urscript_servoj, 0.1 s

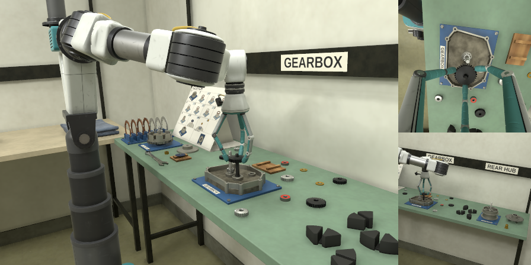R joints 62 71 -75 134 75 -88 84, 421 -294 100, 0 0 -100, 93 -38 0, 52, tips 0 -31 199, 31 17 200, -26 17 199. Torso joints 396. Base. Camera -118 -1145 416, 43 88 -22, 89 -45 -6
servoj([1.0823, 1.2371, -1.3040, 2.3303, 1.3041, -1.5283, 1.4650])
rq_move(179)
set_thumb([0.000, -0.031, 0.199])
set_index([0.031, 0.017, 0.200])
set_middle([-0.026, 0.017, 0.199])
set_torso([0.396])
set_base([0.000, 0.000, 0.0000])

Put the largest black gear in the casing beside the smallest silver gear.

servoj([1.0440, 1.2257, -1.3547, 2.3021, 1.2317, -1.4698, 1.4617])
rq_move(201)
set_thumb([0.001, -0.014, 0.195])
set_index([0.002, 0.002, 0.191])
set_middle([-0.003, 0.007, 0.192])
